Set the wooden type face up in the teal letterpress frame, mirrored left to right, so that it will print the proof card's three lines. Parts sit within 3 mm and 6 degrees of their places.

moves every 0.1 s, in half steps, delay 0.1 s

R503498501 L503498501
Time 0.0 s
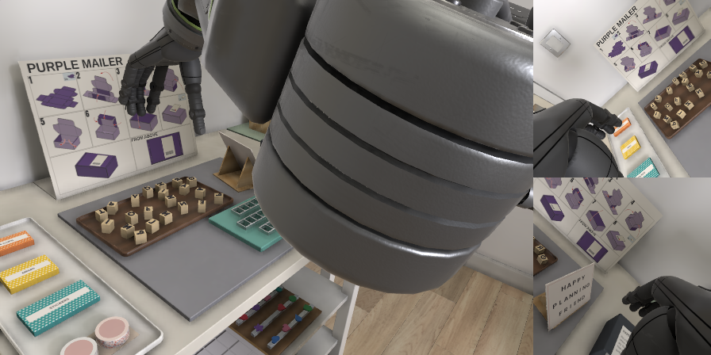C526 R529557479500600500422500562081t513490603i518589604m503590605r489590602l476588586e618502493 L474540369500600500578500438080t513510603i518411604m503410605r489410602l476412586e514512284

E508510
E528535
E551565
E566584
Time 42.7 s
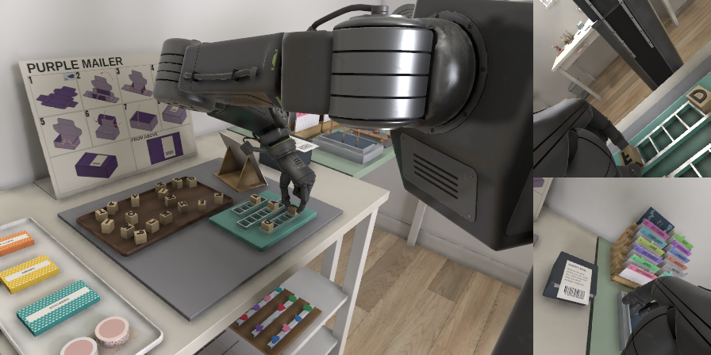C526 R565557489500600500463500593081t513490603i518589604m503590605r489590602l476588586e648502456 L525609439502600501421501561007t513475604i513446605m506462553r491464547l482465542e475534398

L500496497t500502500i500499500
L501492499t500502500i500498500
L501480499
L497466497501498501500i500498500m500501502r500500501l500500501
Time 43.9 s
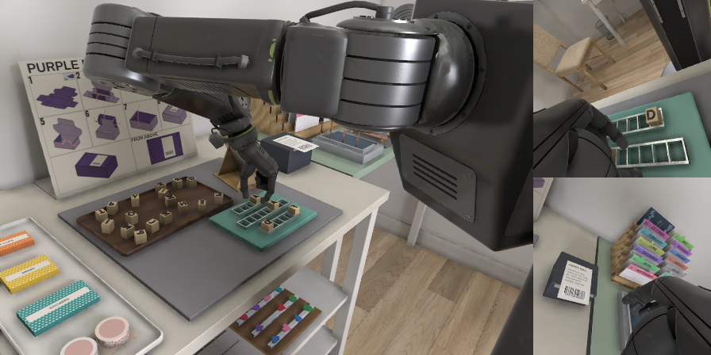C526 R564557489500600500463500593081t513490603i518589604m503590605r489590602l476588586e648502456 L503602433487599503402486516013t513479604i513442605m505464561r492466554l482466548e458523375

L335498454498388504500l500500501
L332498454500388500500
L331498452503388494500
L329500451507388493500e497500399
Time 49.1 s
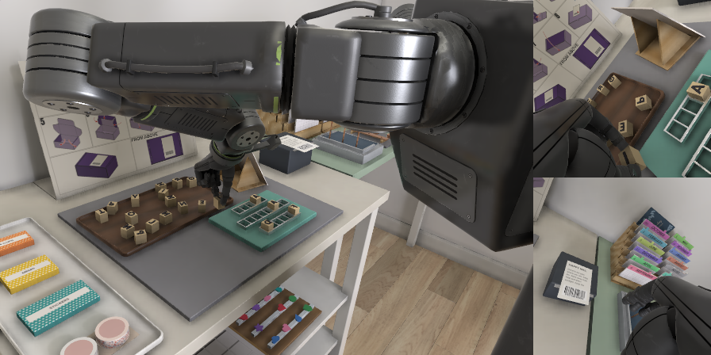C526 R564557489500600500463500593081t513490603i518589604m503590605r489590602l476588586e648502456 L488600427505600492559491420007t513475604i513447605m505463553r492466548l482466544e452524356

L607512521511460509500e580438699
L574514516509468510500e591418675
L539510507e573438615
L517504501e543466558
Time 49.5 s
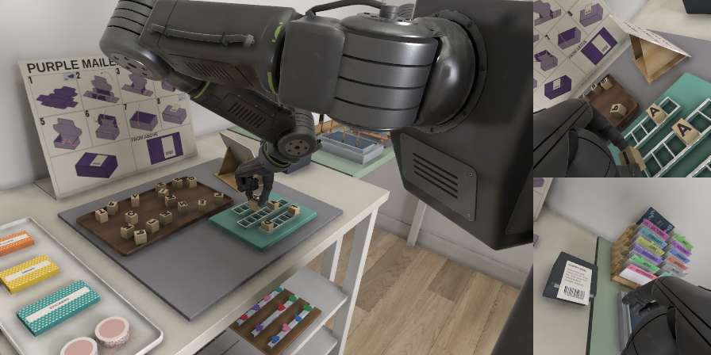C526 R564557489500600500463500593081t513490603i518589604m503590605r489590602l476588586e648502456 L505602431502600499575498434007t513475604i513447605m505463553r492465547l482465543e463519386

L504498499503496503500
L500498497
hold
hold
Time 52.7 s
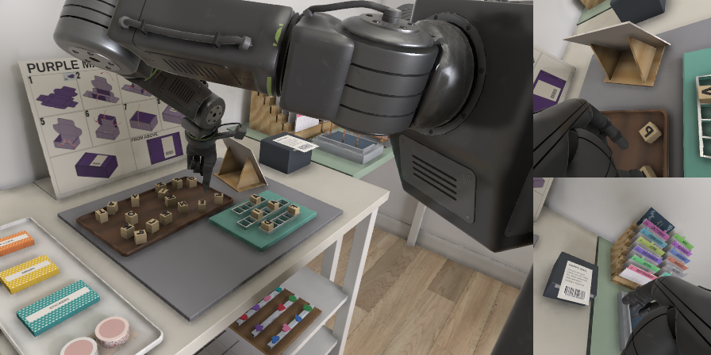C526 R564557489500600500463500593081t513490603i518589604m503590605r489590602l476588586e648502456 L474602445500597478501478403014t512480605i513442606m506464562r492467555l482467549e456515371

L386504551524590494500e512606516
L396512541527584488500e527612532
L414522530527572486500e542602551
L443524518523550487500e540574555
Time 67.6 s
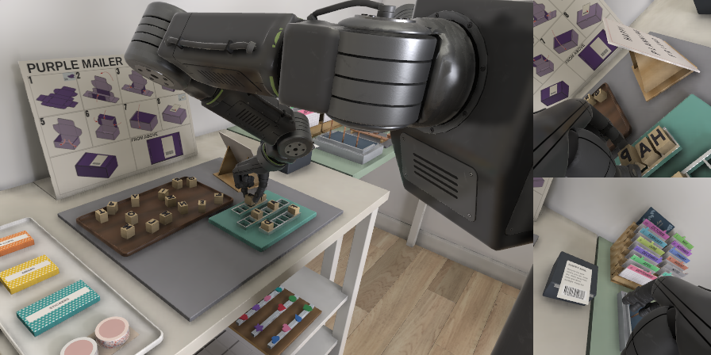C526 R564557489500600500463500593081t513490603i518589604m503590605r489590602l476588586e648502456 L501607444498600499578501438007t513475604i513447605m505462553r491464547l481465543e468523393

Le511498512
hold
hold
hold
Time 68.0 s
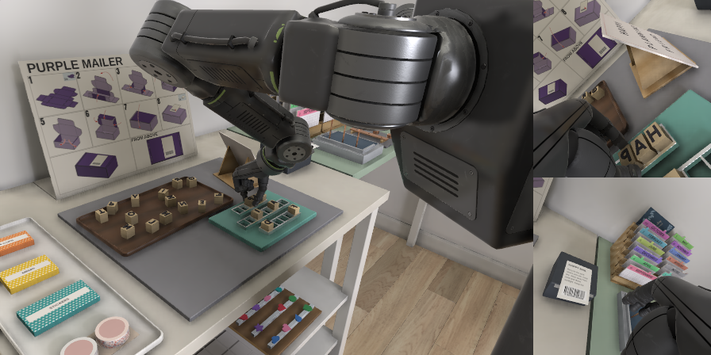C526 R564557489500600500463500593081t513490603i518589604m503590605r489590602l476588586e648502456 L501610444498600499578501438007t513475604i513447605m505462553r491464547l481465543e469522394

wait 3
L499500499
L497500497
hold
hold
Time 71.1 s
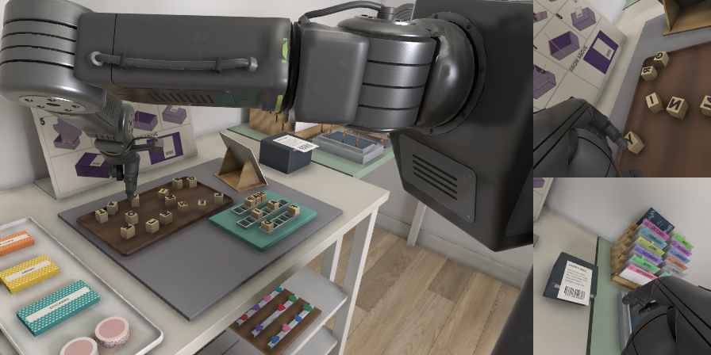C526 R564557489500600500463500593081t513490603i518589604m503590605r489590602l476588586e648502456 L437604432502600495513495401014t513479605i512442605m505464562r492467556l482467550e452522347

hold
L489502497504506502500
hold
L501498499
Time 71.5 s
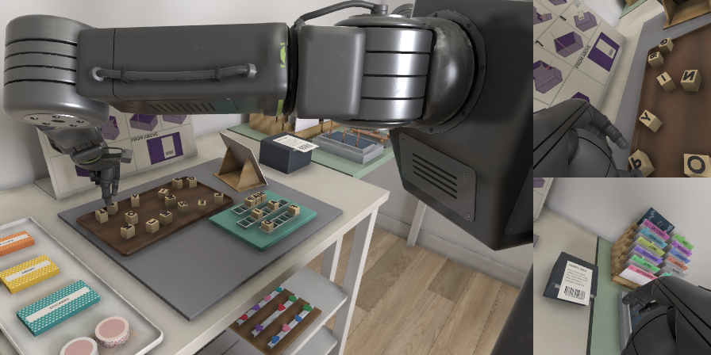C526 R564557489500600500463500593081t513490603i518589604m503590605r489590602l476588586e648502456 L429606431500600500504499400014t513479605i512442605m505464562r492467556l482467550e452525347

hold
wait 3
L504496499
L506496500
hold
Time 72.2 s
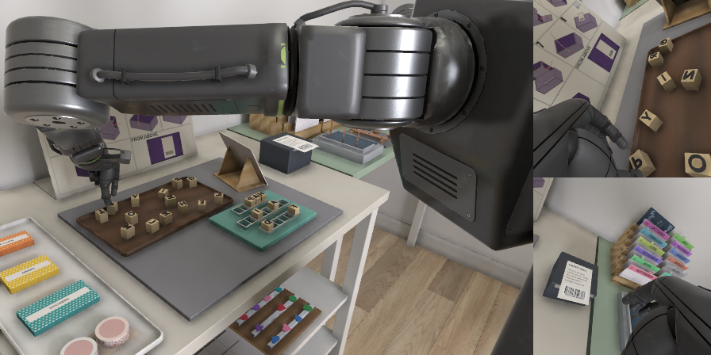C526 R564557489500600500463500593081t513490603i518589604m503590605r489590602l476588586e648502456 L429606431500600500503500400014t513479605i512442605m505464562r492467556l482467550e452526347

hold
hold
L503510500
L501522499
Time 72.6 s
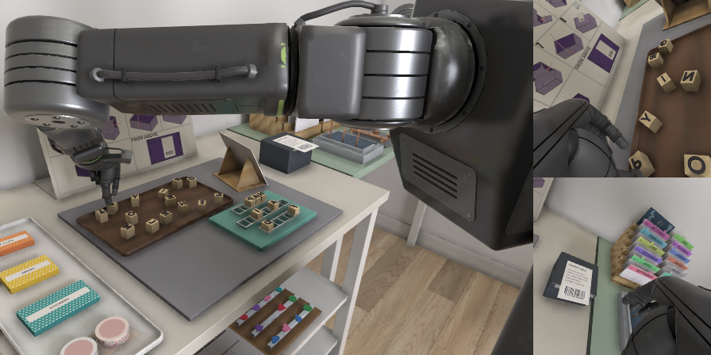C526 R564557489500600500463500593081t513490603i518589604m503590605r489590602l476588586e648502456 L429606431500600500503500400014t513479605i512442605m505464562r492467556l482467550e452526347

L501530499
L501528499
hold
L503508500
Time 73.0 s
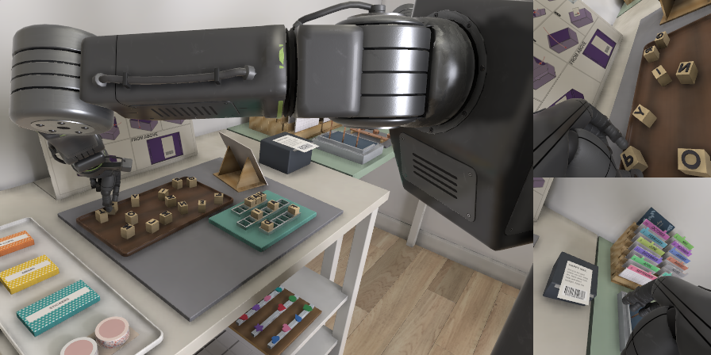C526 R564557489500600500463500593081t513490603i518589604m503590605r489590602l476588586e648502456 L429610431500600500503500400014t513479605i512442605m505464562r492467556l482467550e452528349

hold
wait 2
Lt500497500i500503500
L501496499t500495500i500505500
Lt500495500
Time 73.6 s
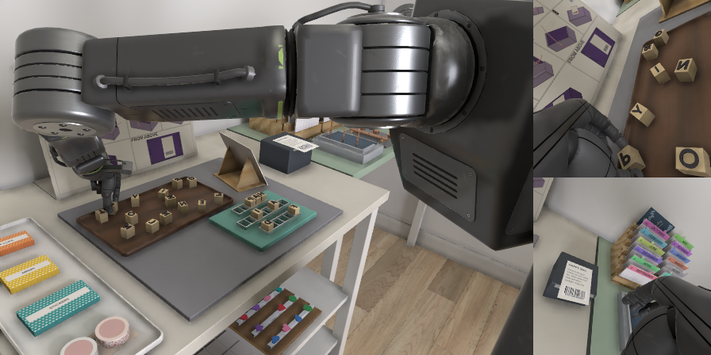C526 R564557489500600500463500593081t513490603i518589604m503590605r489590602l476588586e648502456 L429611431500600500503500400012t513478605i513443605m505464562r492467556l482467550e452528349

Lt500495500i501505500
Lt500499500i500502500
L503496497t500495498i501506498m500500499r500500499l500500499
L503490497t501490497i502510497m500500497r500500497l500500498
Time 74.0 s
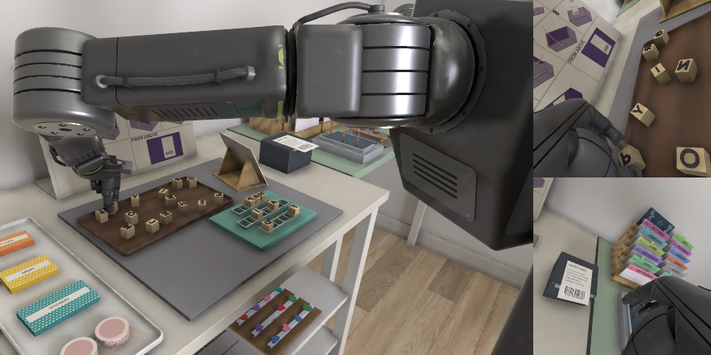C526 R564557489500600500463500593081t513490603i518589604m503590605r489590602l476588586e648502456 L429611431500600500503500400008t513476605i513445606m505463562r492467556l482467550e452528349

L503480497t501488496i502512496
L504466499m500500497l501500498
L506452500499502501500t501488497m500500497r500500498l501499498
L520448504493516501500r500500498
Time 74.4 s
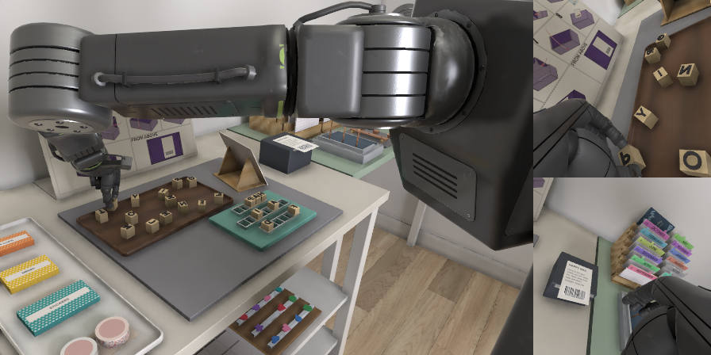C526 R564557489500600500463500593081t513490603i518589604m503590605r489590602l476588586e648502456 L429608431500600500503500400007t513474604i513447605m505463559r492467553l482467548e452527348

L541452506484536501500m500500497r500500498l500500498
L573464511479566503500e500484533
L601472515476592506500m500500498r500500498l500500498
L621482516477608508500m500500498r500500498
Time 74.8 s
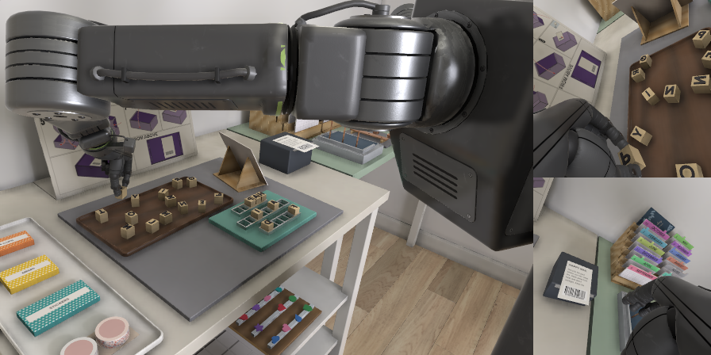C526 R564557489500600500463500593081t513490603i518589604m503590605r489590602l476588586e648502456 L436601432498600492481492402007t513474604i513447605m505463556r492467551l482467546e452524348

L630490517481618509500
L634496515488622508500
L634498512493622504500m500499499r500499499l500499499e514504574
L634498512497622500500e518504579
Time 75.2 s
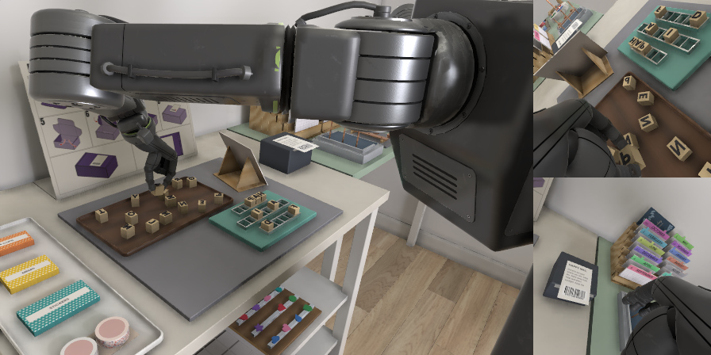C526 R564557489500600500463500593081t513490603i518589604m503590605r489590602l476588586e648502456 L455600434486598488428481433007t513474604i513447605m505463554r492467549l482467544e453524357

L632498514500622497500e522506580
L631498512500622492500e528512586
L628500512499622487500m500500499r500499499l500499499e536516595
L627502514497622481500e548508608
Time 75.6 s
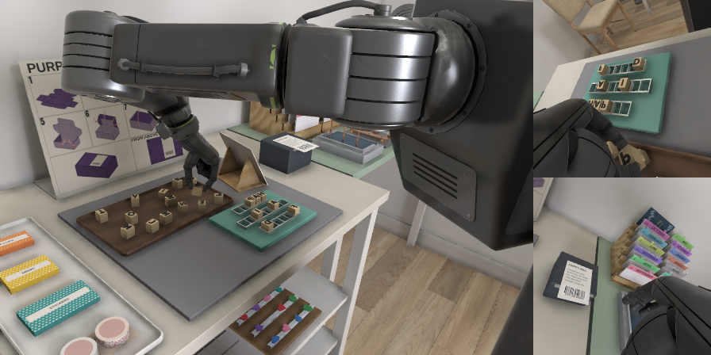C526 R564557489500600500463500593081t513490603i518589604m503590605r489590602l476588586e648502456 L475600437482598499402482493007t513474604i513447605m505462553r492466548l482466544e455525369

L624506514494618476500e562496620
L604512513491598476500e566492613
L576516509488574478500t502489497r499499499e564494596
L545512505492544486500e546500564
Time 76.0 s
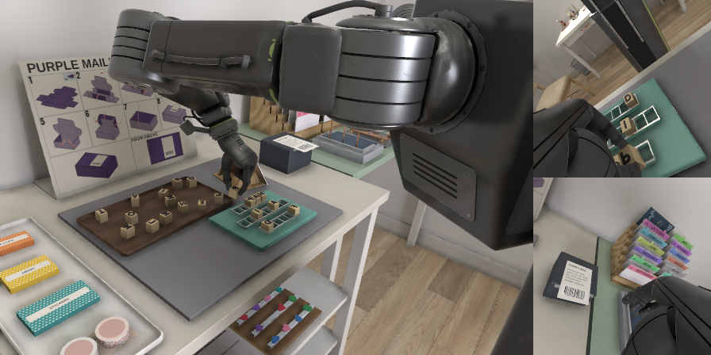C526 R564557489500600500463500593081t513490603i518589604m503590605r489590602l476588586e648502456 L494601440495600503415494552007t513474604i513447605m505462552r492465548l482465543e464525386

Le527498535
hold
hold
hold
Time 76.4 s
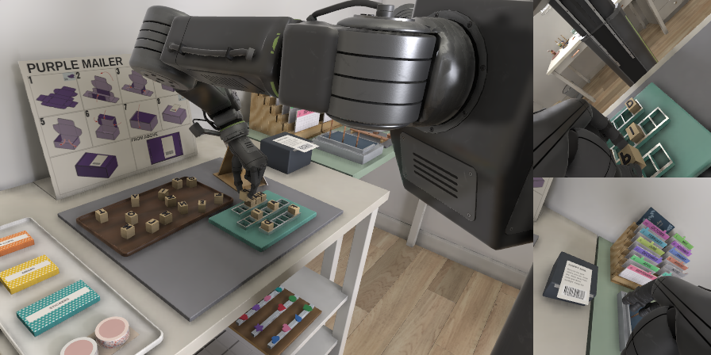C526 R564557489500600500463500593081t513490603i518589604m503590605r489590602l476588586e648502456 L498603440500600500423500563007t514474604i513447605m505462552r491464547l482465543e469524394

hold
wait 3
L497500497
hold
hold
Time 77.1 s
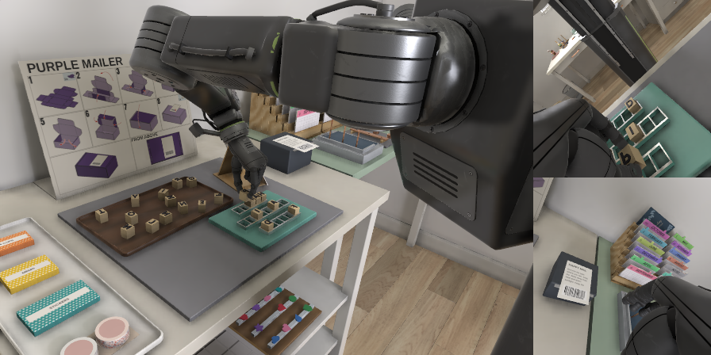C526 R564557489500600500463500593081t513490603i518589604m503590605r489590602l476588586e648502456 L498603440500600500422500563007t514474604i513447605m505462552r491464547l482465543e469524394

hold
L501498499
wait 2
L501512499500502497500
L501526499502504496500
L501532499
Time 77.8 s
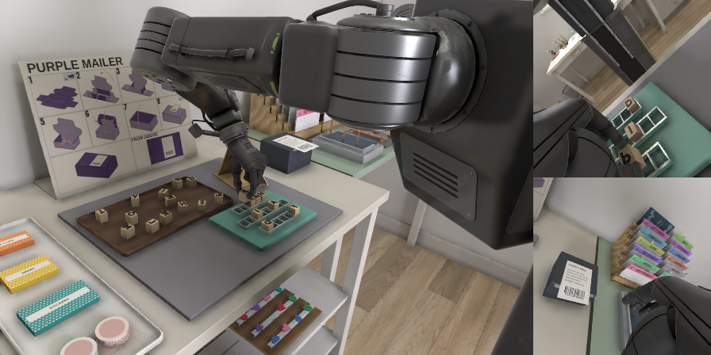C526 R564557489500600500463500593081t513490603i518589604m503590605r489590602l476588586e648502456 L498604440501600500423501564007t514474604i513447605m505462552r491464547l482465543e469524394

L501528499500502497500
L501522499
L501518499
hold
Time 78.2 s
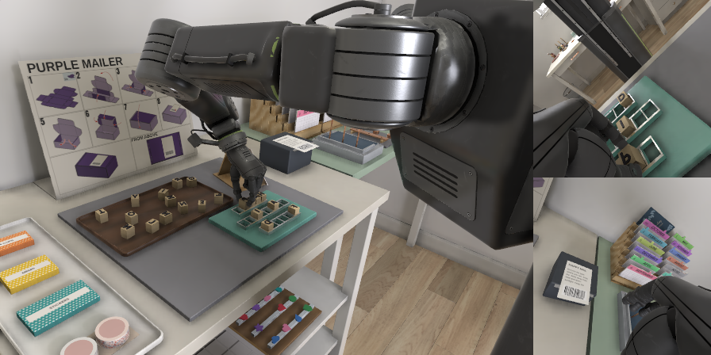C526 R564557489500600500463500593081t513490603i518589604m503590605r489590602l476588586e648502456 L498608440503600500424502564007t514474604i513447605m505462552r491464547l482465543e470528395

hold
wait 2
Lt501491498i501508498
Lt500497499i500503499
Lt500501500i500499500
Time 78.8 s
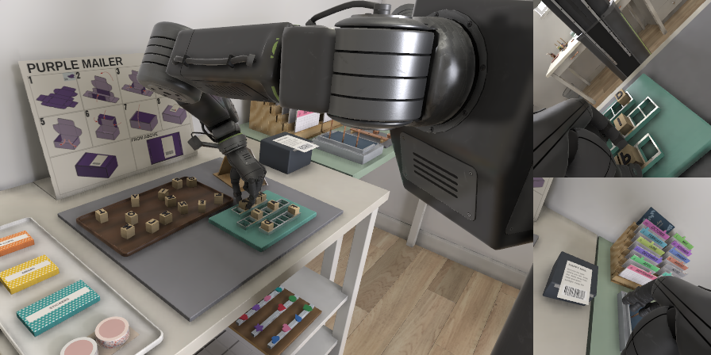C526 R564557489500600500463500593081t513490603i518589604m503590605r489590602l476588586e648502456 L498609440503600500424502565007t514474604i513447605m505462552r491464547l482465543e471529395

Lt500501500i500499500
L500496497t500502500i500498500
L500492497t500502500i500498500
L500478497t500503500i500498500
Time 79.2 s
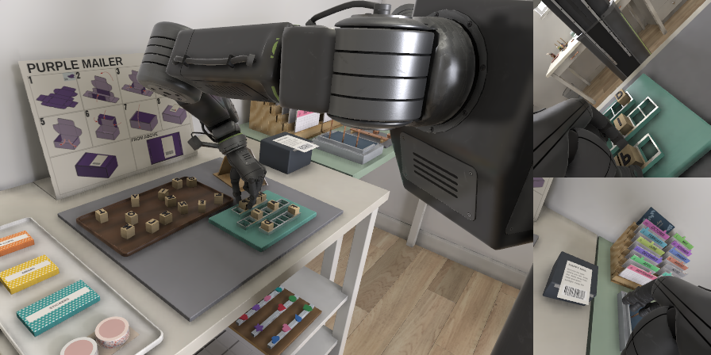C526 R564557489500600500463500593081t513490603i518589604m503590605r489590602l476588586e648502456 L498609440503600500424502564010t513476605i513445605m505462552r491464547l482465543e471529395

L500466497501498501500m500501502r500500501l500500501
L489462497505484506500m500501506r501503503l501502504
L475466496508464512500m500502506r500501505l500501503e469464466
L451474497509436516500m500501506r500501503l501502504e457462444
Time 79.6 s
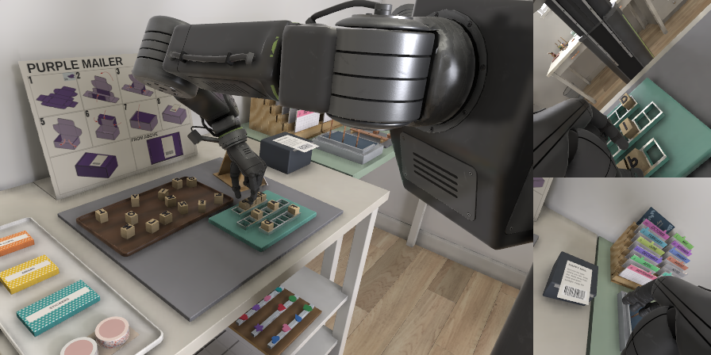C526 R564557489500600500463500593081t513490603i518589604m503590605r489590602l476588586e648502456 L498605440501600501422500563013t513479605i513443605m505463555r491465548l482465544e469526393

L429480497509410522500t499500500m500500502r500500502l500500503e451466429
L417488498506394521500m500500502r500500502e452474424
L409492499503386519500m500500502l500500501e459476429
L408496501501384516500r500500502l500500501e467484432
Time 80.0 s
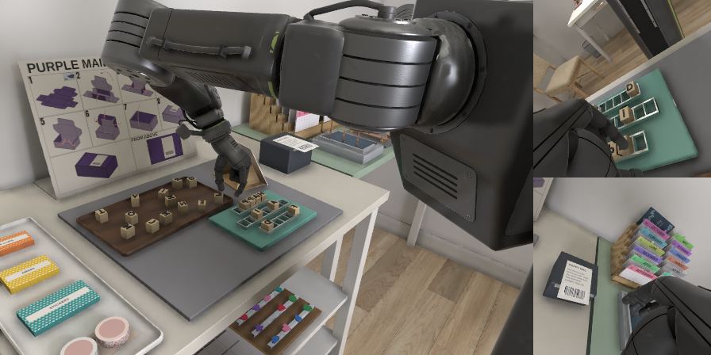C526 R564557489500600500463500593081t513490603i518589604m503590605r489590602l476588586e648502456 L489602440491600504406490533013t513479605i513442605m505464559r492466552l482467548e462521383

L408498501500382511500r500500502e471494437
L405498500498382507500m500499501
L405498500500382503500r500500502
L404498499501382499500e482504446
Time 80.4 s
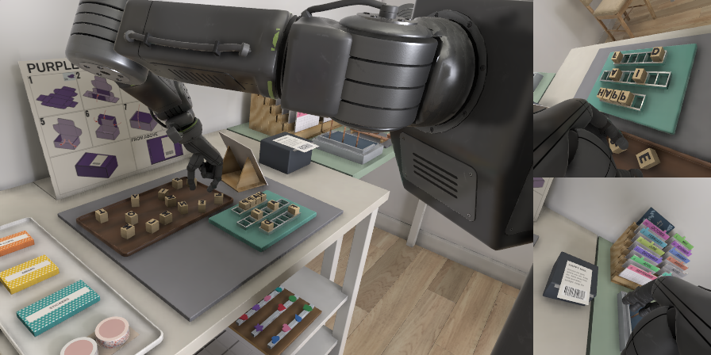C526 R564557489500600500463500593081t513490603i518589604m503590605r489590602l476588586e648502456 L472602440483598494409481463013t512479605i513442605m506464561r492466554l482466549e456519372

L404498499504382496500e485504448
L404498499509382495500e486508450
Re496502501 L404498499512382495500e489510450
L404504496517382495500e491514454
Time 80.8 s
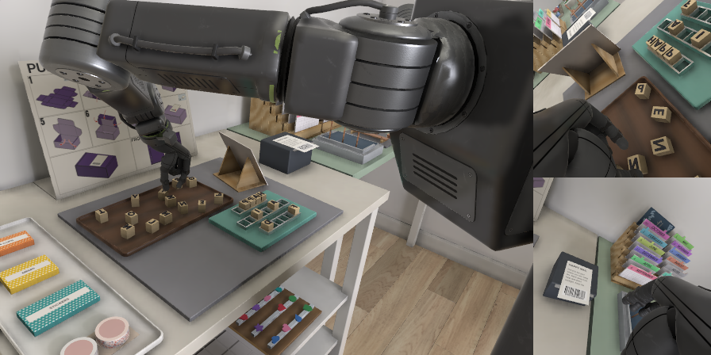C526 R564557489500600500463500593081t513490603i518589604m503590605r489590602l476588586e648502456 L457602440491599486450483415013t512479605i513442605m506464562r492466556l482466549e454519363

L407508496521386497500e495510459
L422518495524406500500e497516467
L445522496524430502500e498522480
L469518499517458504500
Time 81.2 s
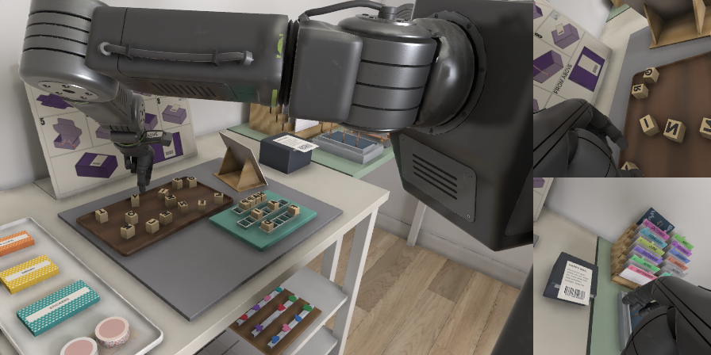C526 R564557489500600500463500593081t513490603i518589604m503590605r489590602l476588586e648502456 L442603440501600493510493401013t512479605i513442605m506464562r492466556l482466549e452521356

L486510499
hold
hold
hold
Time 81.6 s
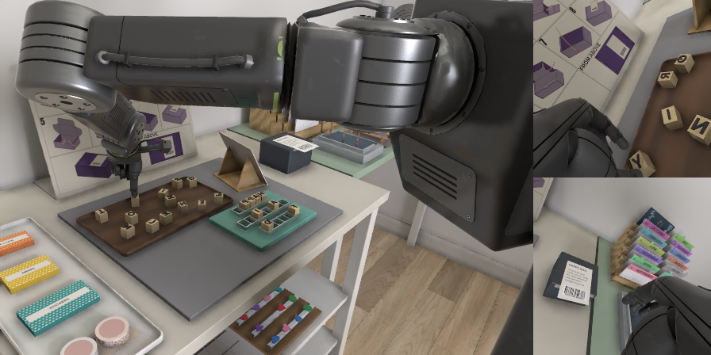C526 R564557489500600500463500593081t513490603i518589604m503590605r489590602l476588586e648502456 L438606440500600500528500404013t512479605i513442605m506464562r492466556l482466549e452523354

hold
L503512497500498500500
L504524499
L503530500
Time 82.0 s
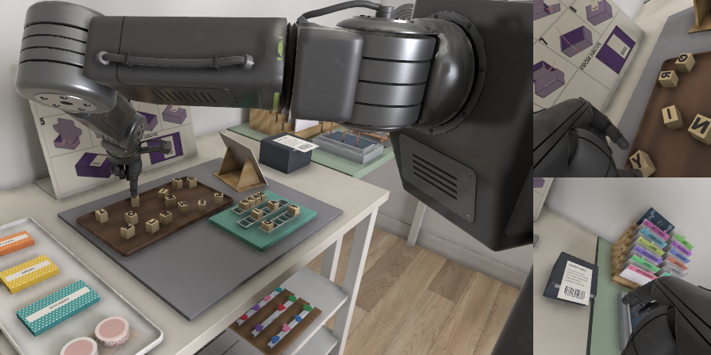C526 R564557489500600500463500593081t513490603i518589604m503590605r489590602l476588586e648502456 L438606440500600500528500404013t512479605i513442605m506464562r492466556l482466549e452523354

L503528500
L503518500
hold
L503502497
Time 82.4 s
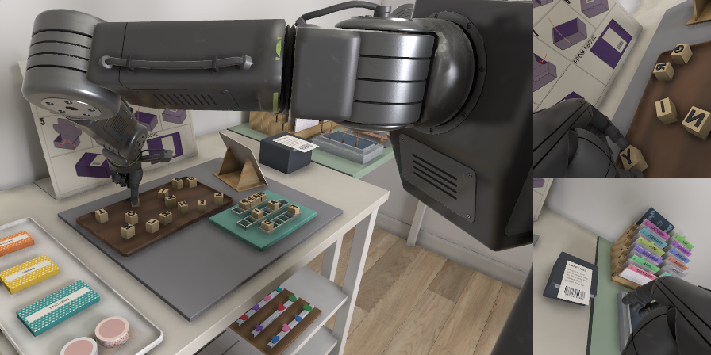C526 R564557489500600500463500593081t513490603i518589604m503590605r489590602l476588586e648502456 L438611440500600500529500404013t512479605i513442605m506464562r492466556l482466549e453525356

hold
hold
Lt500494500i500505500l501501501
hold
Li500505500
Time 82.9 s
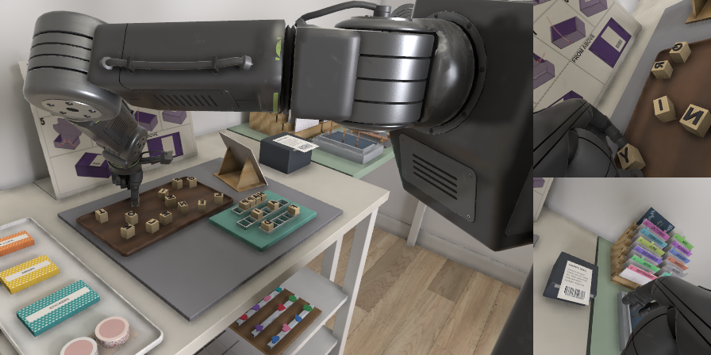C526 R564557489500600500463500593081t513490603i518589604m503590605r489590602l476588586e648502456 L438611440500600500529500404012t512478605i513443605m506464562r492466556l482467549e453525356

L501496499t500498499i500502499
Lt501494498i501506498r500500499l500500499
L501496499t501489497i501511497m500500497r500500497l500500498
L503490500t501488496i502512496
L504482499l501500498
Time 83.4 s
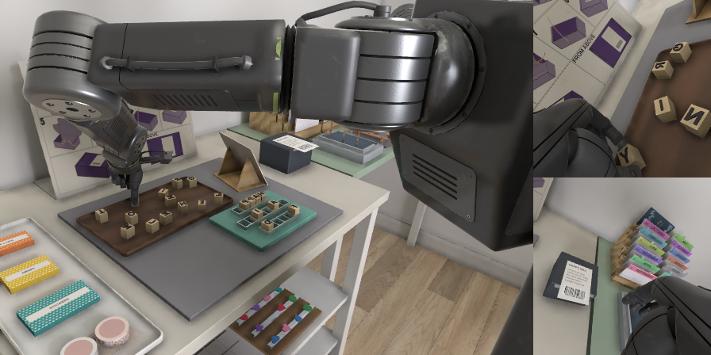C526 R564557489500600500463500593081t513490603i518589604m503590605r489590602l476588586e648502456 L438611440500600500529500404007t513475604i513446605m506463561r492466555l482467549e453525356

L504466499t501488496m500500497r500500498l501499498
L509454498500498500500r500500498
L527450497497492500500t501488497i501511497m500500497r500500498l500500498
L558454495496484498500
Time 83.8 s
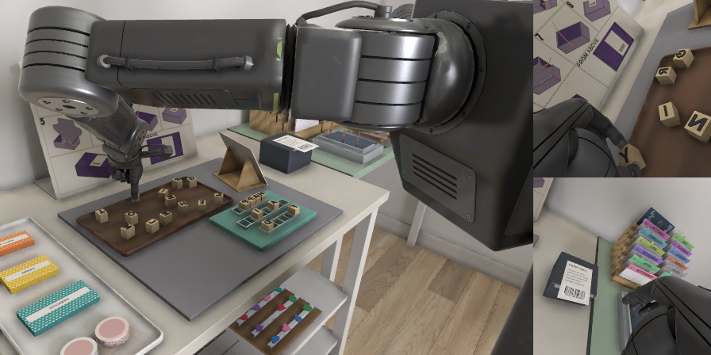C526 R564557489500600500463500593081t513490603i518589604m503590605r489590602l476588586e648502456 L438607440500600500529500404007t513474604i513447605m506463558r492466552l483466547e452524355

L604464491493470498500m500500497r500500498l500500498
L643470490494458497500e501500510
L669480488497450500500e504506534
L680488489500446500500i502512496m500499498r500499498l500499499e510512564
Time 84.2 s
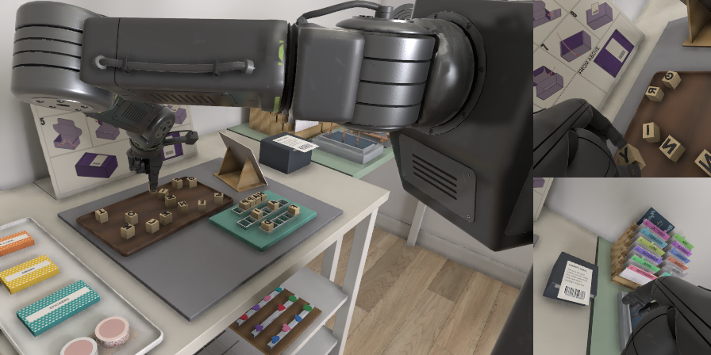C526 R564557489500600500463500593081t513490603i518589604m503590605r489590602l476588586e648502456 L451601439502600496541496409006t513474604i513446605m506463554r492466550l482467545e452523352

L684496488503444503500
L680504486506446503500e531530616
L655512488506454503500e538530618
L618518489506466503500e542500616
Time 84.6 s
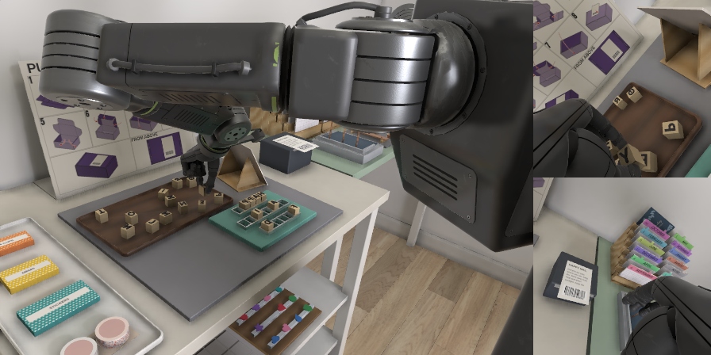C526 R564557489500600500463500593081t513490603i518589604m503590605r489590602l476588586e648502456 L480600438502600498566497425007t513474604i513447605m506462553r492466548l482466544e454525364

L571514492503480503500r500499499l500499499e535484588
L536508494e522482553
hold
hold
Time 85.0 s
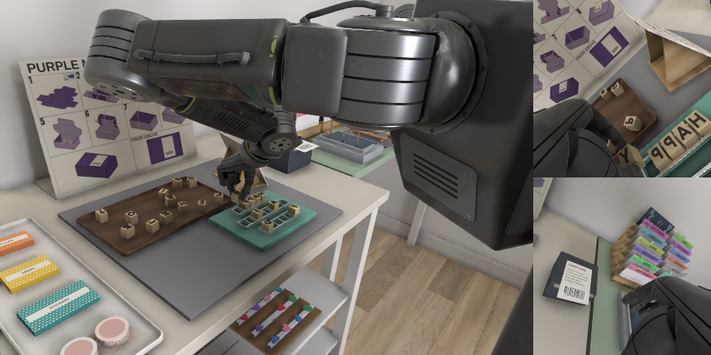C526 R564557489500600500463500593081t513490603i518589604m503590605r489590602l476588586e648502456 L494603437500600500577500436007t513474604i513447605m506462553r492465547l482465543e459525379

hold
hold
L503516497e507498513
L504530499499498501500e513498526
